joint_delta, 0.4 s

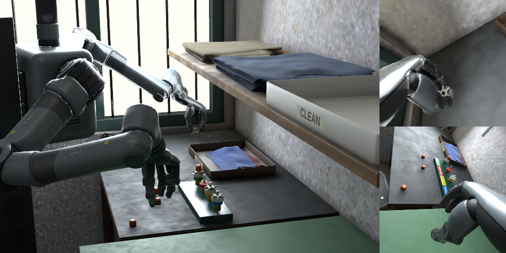R joints -55 21 67 121 -83 98 105, 137 -467 135, -1 -2 -100, 82 58 -2, 46, tips 16 16 124, 26 78 124, 6 78 124, -13 40 66. L joints 80 66 -104 90 58 -32 65, 694 281 51, -1 0 -100, -100 2 1, 21, tips 17 -28 123, 25 -65 124, 6 -65 124, -14 -42 56. Torso joints 562. Base. Camera -443 -1588 633, 49 83 -26, 86 -51 -1

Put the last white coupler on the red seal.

R500500500500500500500499t500500500i500501500m500501500r500500500 L509514505530495482510485t501489497i500505499m500507497r500500500 B500500500
